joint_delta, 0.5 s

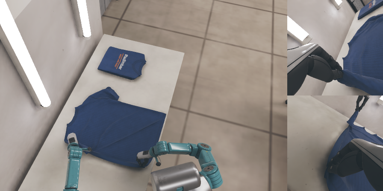R joints 48 30 -55 121 50 -73 29, 404 -11 52, -20 19 -96, 70 71 0, 0, tips 15 38 125, 22 48 125, 6 49 125. L joints 80 47 -66 78 49 -48 32, 710 308 147, 28 -2 -96, -96 7 -28, 0, tips 15 -37 125, 21 -50 126, 5 -49 125. Torso joints 251. Base. Camera -96 330 1726, 48 -30 -83, -49 -87 4

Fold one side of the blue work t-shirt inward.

R500500500500500501500500t506540478i496476486m499487493 L500500500502498499502500t505460478i497527486m500511493 B546455501
